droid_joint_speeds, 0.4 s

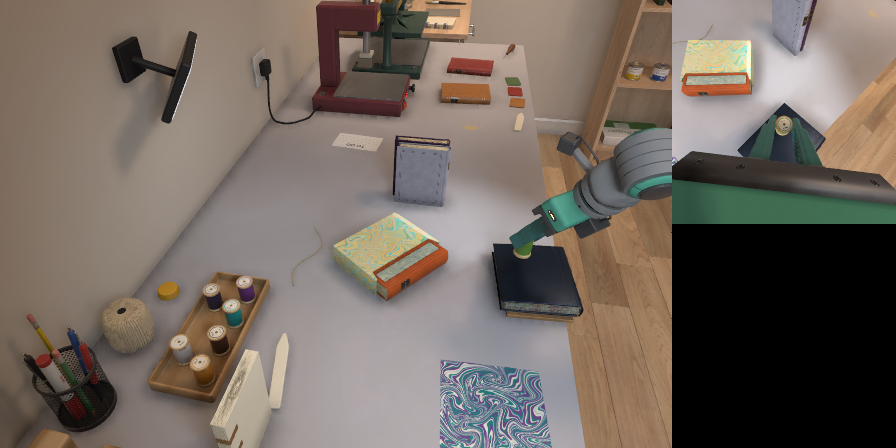R joints 67 71 -94 131 -138 86 67, 612 -48 98, 55 -4 -84, -8 -100 0, 28. Camera 214 560 658, 68 -38 -62, -51 -86 -4

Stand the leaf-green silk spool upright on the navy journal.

[0.16, -0.06, -0.11, 0.00, -0.10, -0.05, -0.01, 0.85]
